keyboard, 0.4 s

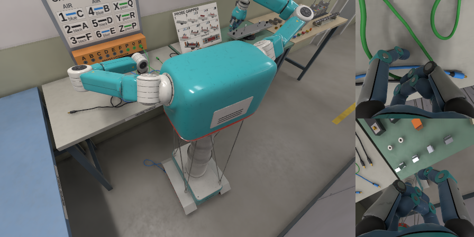R 347 479 1102, -15 98 14, 71 20 -67, 0, tips 0 18 95, 15 0 123, 0 -16 67, -15 0 123. L -176 721 827, 8 98 19, 32 -21 92, 0, tips 0 -18 95, 19 0 123, 0 16 67, -20 0 123. Base. Camera 1597, 1 78 62, 100 -1 0

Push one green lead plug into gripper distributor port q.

L> d1 r5 s1 k1 q1
